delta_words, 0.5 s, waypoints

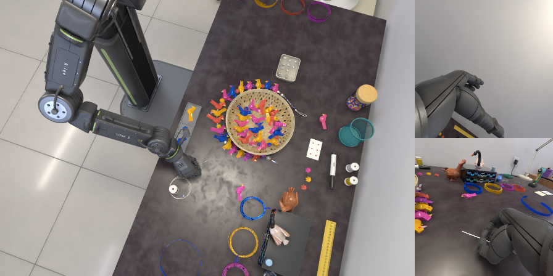R -26 991 183, 41 90 17, 38 0 -92, 0, tips 14 32 91, 16 43 92, 5 37 57, -8 35 50, -18 34 46. L 178 431 481, 1 -12 -99, -100 -4 -1, 81, tips 13 10 103, 18 -89 104, 3 -89 105, -11 -90 102, -24 -88 86. Camera 1756, 1 96 28, 100 -1 0

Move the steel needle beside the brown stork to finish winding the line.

R right 172 up 17 near 23 tipaway 4 cw 14 tipright 15 open 1t501504498i501495497m500500499r499500499l500500499 L right 0 tipaway 0
